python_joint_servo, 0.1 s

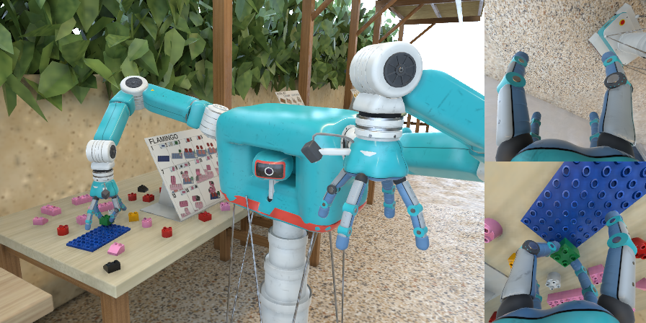R joints 103 86 -121 114 96 -56 109, 404 -407 33, 0 -1 -100, 38 -93 1, 25, tips 0 -19 122, 76 0 121, 0 19 122, -83 0 119. L joints 65 87 -29 103 -76 115 -53, 404 432 274, 0 0 -100, 0 -100 0, 126, tips 0 73 123, 73 0 123, 0 -73 123, -73 0 123. Torso joints 322. Base. Camera 875 636 482, -70 -67 -24, -70 72 1
right.servo_j([1.796, 1.504, -2.113, 1.996, 1.680, -0.973, 1.901])
right.gripper.move(0.025)
right.move_thumb(0.000, -0.019, 0.122)
right.move_index(0.076, 0.000, 0.121)
right.move_middle(0.000, 0.019, 0.122)
right.move_ring(-0.083, 0.000, 0.119)
left.servo_j([1.143, 1.526, -0.504, 1.798, -1.324, 2.015, -0.933])
left.gripper.move(0.126)
left.move_thumb(0.000, 0.073, 0.123)
left.move_index(0.073, 0.000, 0.123)
left.move_middle(0.000, -0.073, 0.123)
left.move_ring(-0.073, 0.000, 0.123)
torso.move(0.322)
base.move(0.000, 0.000, 0.000)

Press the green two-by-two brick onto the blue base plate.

right.servo_j([1.782, 1.497, -2.114, 1.992, 1.671, -0.960, 1.904])
right.gripper.move(0.010)
right.move_thumb(0.000, 0.005, 0.107)
right.move_middle(0.000, -0.015, 0.098)
right.move_ring(-0.085, 0.000, 0.118)
